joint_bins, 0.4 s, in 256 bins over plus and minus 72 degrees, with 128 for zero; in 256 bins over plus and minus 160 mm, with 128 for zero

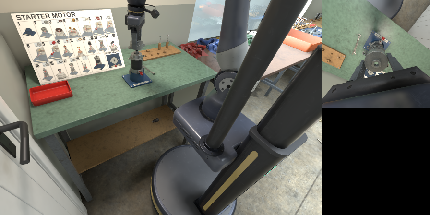R joints -28 24 80 0 76 157, 447 210 1044, 0 0 -100, -78 63 0, 62. Torso joints 481. Base. Camera -227 519 1353, 59 -43 -69, -51 -85 9

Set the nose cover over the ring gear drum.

128 129 130 128 124 128 129 128 128 128 128
